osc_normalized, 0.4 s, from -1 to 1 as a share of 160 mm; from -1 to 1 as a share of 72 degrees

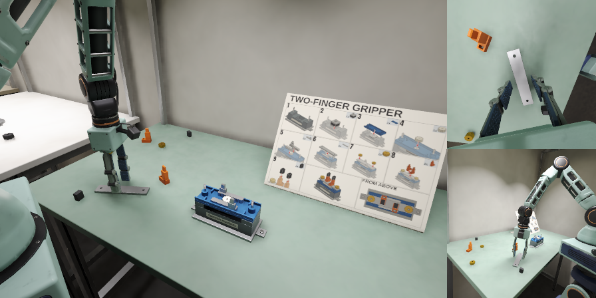R 291 287 40, 0 -1 -100, -71 -70 0, 52. Base. Camera 123 -346 460, 60 65 -47, 74 -67 1

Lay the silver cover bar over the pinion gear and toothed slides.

[0.002, -0.003, -0.092, 0.000, 0.000, 0.000, 0.25, 0.000, 0.000, 0.000]
